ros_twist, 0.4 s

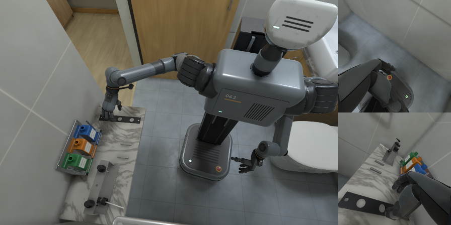R 164 -592 883, 4 0 -100, 99 -11 4, 54, tips 17 12 124, 27 82 125, 6 82 124, -16 82 121. L 195 139 662, 11 -77 -63, -26 -64 72, 96, tips 17 13 122, 29 -106 123, 6 -107 125, -18 -107 121. Base. Camera 510 -174 1700, -46 -15 -87, -28 96 -2

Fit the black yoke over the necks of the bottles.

right_twist: {linear: {x: -0.017, y: -0.016, z: -0.053}, angular: {x: -0.02, y: 0.08, z: 0.29}}
right_gripper: {position: 0.054}
right_thumb: {thumb_x: 0.000, thumb_y: 0.000, thumb_z: 0.000}
right_index: {index_x: 0.000, index_y: 0.000, index_z: 0.000}
right_middle: {middle_x: 0.000, middle_y: 0.000, middle_z: 0.000}
right_ring: {ring_x: 0.000, ring_y: 0.000, ring_z: 0.000}
left_twist: {linear: {x: 0.000, y: 0.000, z: 0.000}, angular: {x: 0.00, y: 0.00, z: 0.00}}
left_gripper: {position: 0.096}
left_thumb: {thumb_x: 0.000, thumb_y: 0.000, thumb_z: 0.000}
left_index: {index_x: 0.000, index_y: 0.000, index_z: 0.000}
left_middle: {middle_x: 0.000, middle_y: 0.000, middle_z: 0.000}
left_ring: {ring_x: 0.000, ring_y: 0.000, ring_z: 0.000}
cmd_vel: {linear: {x: 0.000, y: 0.000}, angular: {z: 0.000}}
